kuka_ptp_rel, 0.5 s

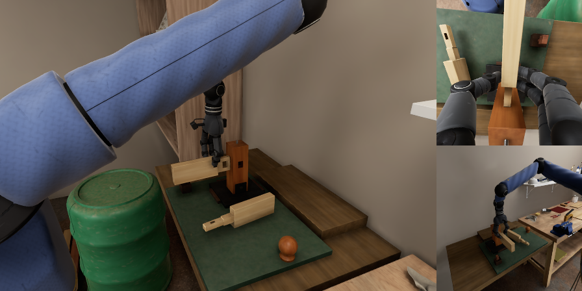R joints 115 14 -115 102 -65 22 108, 720 62 168, -4 3 -100, 35 94 2, 24, tips 0 -24 176, 15 23 178, -15 22 178. Torso joints 719. Base. Camera 104 -659 606, 62 69 -38, 74 -68 -2

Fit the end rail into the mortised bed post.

PTP_REL {A1 -0.16, A2 0.05, A3 0.04, A4 -0.92, A5 -0.23, A6 1.39, A7 -0.86}
GRIP(9.1)
